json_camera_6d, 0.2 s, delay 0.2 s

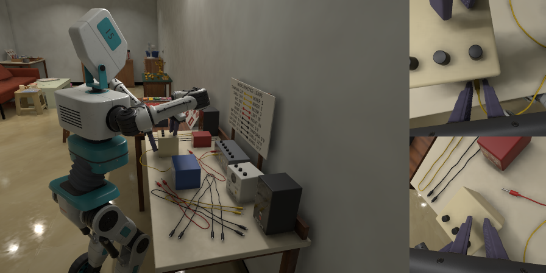R -193 -27 1555, -19 73 65, 67 58 -46, 25. L -308 73 1564, 22 89 40, 19 36 -91, 23. Base. Camera 696, 4 -93 -36
{"right": {"position": [-0.193, -0.027, 1.555], "rotation": [0.716, -0.354, 0.602, 0.672, 0.582, -0.458], "gripper": 0.025}, "left": {"position": [-0.308, 0.073, 1.564], "rotation": [0.956, -0.280, 0.089, 0.191, 0.361, -0.913], "gripper": 0.023}, "base": [0.000, 0.000, 0.000]}

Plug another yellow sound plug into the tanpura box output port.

{"right": {"position": [-0.194, -0.027, 1.554], "rotation": [0.716, -0.346, 0.606, 0.670, 0.584, -0.458], "gripper": 0.026}, "left": {"position": [-0.311, 0.063, 1.560], "rotation": [0.956, -0.278, 0.090, 0.191, 0.359, -0.914], "gripper": 0.023}, "base": [0.000, 0.000, 0.000]}
